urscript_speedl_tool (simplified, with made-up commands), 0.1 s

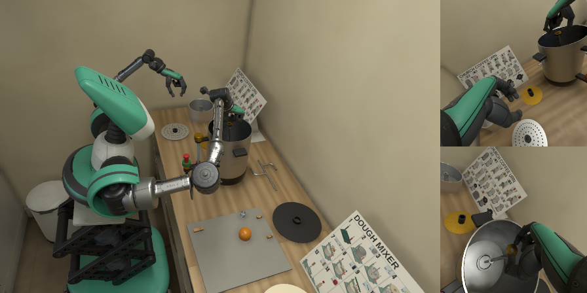R 90 755 1060, 0 100 -2, 66 1 75, 12, tips 17 27 107, 18 64 107, 6 45 64, -10 42 57, -21 42 52. L -170 749 1300, 15 97 -21, -98 12 -17, 25, tips 15 -27 124, 23 -66 126, 6 -67 125, -10 -40 66, -21 -39 60. Base. Camera 1034, 4 64 77, 100 -6 0

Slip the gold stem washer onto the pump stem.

right: speedl(in_tool([-0.047, -0.015, 0.013, 0.04, 0.44, 0.00]), a=5)
right: rq_move(233)
right: set_thumb([0.000, 0.000, 0.000])
right: set_index([0.000, 0.000, 0.000])
right: set_middle([0.000, 0.000, 0.000])
right: set_ring([0.000, 0.000, 0.000])
right: set_little([0.000, 0.000, 0.000])
left: speedl(in_tool([0.000, 0.000, 0.000, 0.00, 0.00, 0.00]), a=5)
left: rq_move(189)
left: set_thumb([0.000, 0.000, 0.000])
left: set_index([0.000, 0.000, 0.000])
left: set_middle([0.000, 0.000, 0.000])
left: set_ring([0.000, 0.000, 0.000])
left: set_little([0.000, 0.000, 0.000])
set_base([0.000, 0.000, 0.00])
